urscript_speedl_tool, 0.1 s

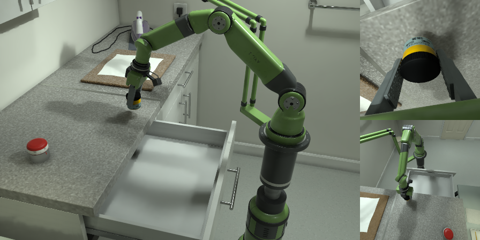R -174 633 1112, -25 96 8, -29 0 -96, 53. Camera 844, 0 54 84, 100 0 0

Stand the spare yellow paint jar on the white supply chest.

speedl(in_tool([-0.051, 0.001, 0.079, 0.00, 0.00, 0.00]), a=5)
rq_move(148)
